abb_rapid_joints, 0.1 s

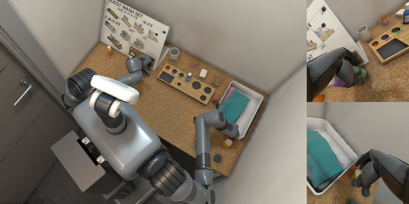R joints 11 34 -43 103 -4 -95 102, 503 -243 113, -1 0 -100, 55 -84 -1, 42, tips 17 18 124, 26 76 125, 6 76 124, -15 76 121. L joints -19 25 -14 108 -6 -55 46, 444 340 60, -1 -1 -100, -93 -38 1, 44, tips 17 -17 123, 26 -76 125, 6 -77 124, -15 -78 121. Torso joints 814. Base. Camera -6 -244 1408, 24 27 -93, 76 -66 0
T_ROB_R: MoveAbsJ [11.1,34.2,-43.2,103.4,-3.6,-95.3,102.1], vmax, fine, tool0;
T_ROB_R: g_MoveTo 41.7;
T_ROB_R: Set_thumb [16.6,17.8,124.0];
T_ROB_R: Set_index [26.2,76.2,125.0];
T_ROB_R: Set_middle [5.6,75.6,124.3];
T_ROB_R: Set_ring [-15.2,76.0,120.5];
T_ROB_L: MoveAbsJ [-18.8,24.7,-13.8,107.5,-6.2,-54.8,45.7], vmax, fine, tool0;
T_ROB_L: g_MoveTo 43.6;
T_ROB_L: Set_thumb [16.5,-16.5,123.3];
T_ROB_L: Set_index [26.2,-76.5,124.6];
T_ROB_L: Set_middle [5.6,-76.7,124.4];
T_ROB_L: Set_ring [-15.3,-77.6,121.4];
Set_torso [813.9];
Set_base [0.0,0.0,0.0];

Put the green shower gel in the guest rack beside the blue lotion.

T_ROB_R: MoveAbsJ [9.1,36.0,-40.5,103.1,-2.6,-95.0,103.5], vmax, fine, tool0;
T_ROB_R: Set_thumb [16.5,17.9,124.0];
T_ROB_R: Set_index [26.3,76.3,125.0];
T_ROB_R: Set_middle [5.6,75.5,124.2];
T_ROB_R: Set_ring [-15.6,76.1,120.5];
T_ROB_L: MoveAbsJ [-18.7,24.6,-13.9,107.0,-6.4,-54.4,45.8], vmax, fine, tool0;
T_ROB_L: g_MoveTo 43.5;
T_ROB_L: Set_thumb [16.6,-16.3,123.3];
T_ROB_L: Set_index [26.4,-75.9,124.6];
T_ROB_L: Set_middle [5.6,-76.1,124.4];
T_ROB_L: Set_ring [-15.4,-77.7,121.3];
